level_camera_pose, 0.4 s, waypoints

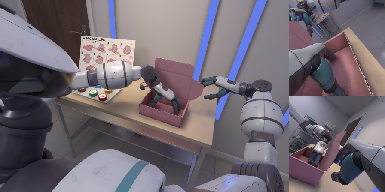R 346 499 750, -57 75 34, -64 -66 39, 31, tips 21 33 153, 30 84 155, 5 84 154. L 145 626 750, 4 100 2, -96 3 26, 119, tips 21 14 151, 30 -129 154, 6 -130 155. Base. Camera 1445, 2 58 82, 100 -4 0
R586625437443575534436434539031t500500500i500500500m500500500 L536656438504600502404503526119t500500500i500500500m500500500 B500500500

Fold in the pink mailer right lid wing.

R578625427448578535436437545031i499499500 L536659437502600501404501526119t501498500m499498500
